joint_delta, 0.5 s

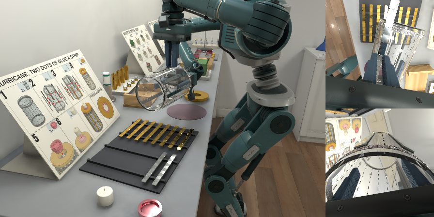R joints 85 -9 -121 100 -31 -58 -50, 369 266 157, 50 87 -1, -86 50 10, 82. L joints 124 74 -104 119 -74 102 -73, 357 329 256, 0 2 -100, 88 -48 -1, 11. Torso joints 369. Base. Camera 332 1167 459, 6 -92 -40, -100 -6 0

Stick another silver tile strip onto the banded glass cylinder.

R497501500500490495503528 L493464521558537479575495 B500500500
